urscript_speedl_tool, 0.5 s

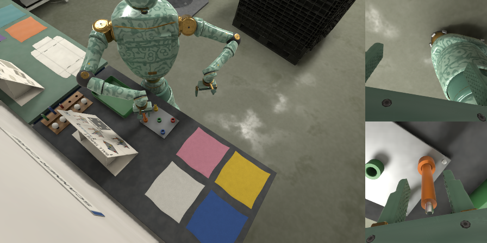R -204 1136 651, -1 100 2, -98 -1 -18, 46. L 199 1127 828, 0 100 0, -99 0 -16, 110. Base. Camera 1227, 3 88 47, 100 -4 0

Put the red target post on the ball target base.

speedl(in_tool([-0.002, 0.004, -0.053, 0.00, 0.00, 0.00]), a=5) # right
rq_move(149) # right
speedl(in_tool([0.000, 0.000, 0.000, 0.00, 0.00, 0.00]), a=5) # left
rq_move(0) # left
set_base([0.000, 0.000, 0.000])
